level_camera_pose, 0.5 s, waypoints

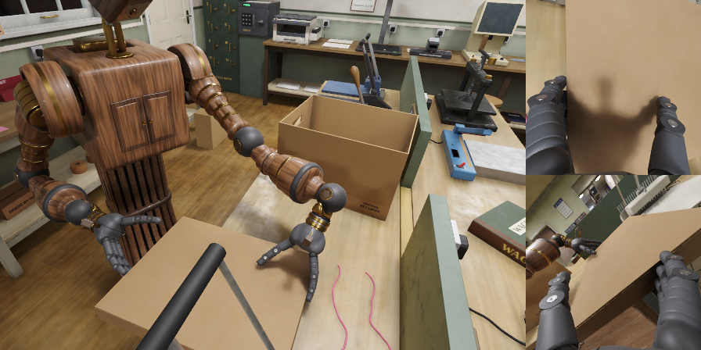R -307 616 560, 89 8 -45, -41 57 -71, 126, tips 0 -76 145, 23 74 147, 0 73 147, -23 73 147. L 80 649 495, -48 73 -48, -84 -21 50, 126, tips 0 76 145, 23 -73 147, 0 -73 147, -23 -73 147. Camera 1506, 2 56 83, 100 -3 0
R423654390589508455459557429126t500500500i500500500m500500500r500500500 L520662374452573452416479550126t500500500i500500500m500500500r500500500

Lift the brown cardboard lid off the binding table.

R421650391590507457461558428126m500498501r500500501 L523654372451573452417478551126t500499500r500502501
